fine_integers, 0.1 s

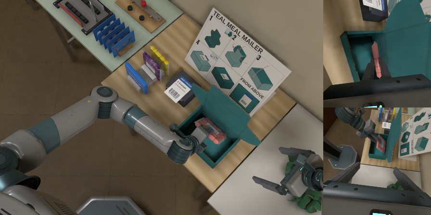R 683 -284 302, 0 50 -86, 100 -1 0, 128. L 681 -41 113, 68 0 -73, 73 0 68, 19. Base. Camera 291 -187 1333, 25 27 -93, 71 -70 -1
68323,-28428,30223,-19300,-19185,-5174,12800,68114,-4108,11321,17903,17805,6995,1866,0,0,0

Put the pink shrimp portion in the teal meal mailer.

68312,-28445,30221,-19293,-19182,-5186,12800,68757,-4082,8228,17670,17579,7246,0,1,6,2
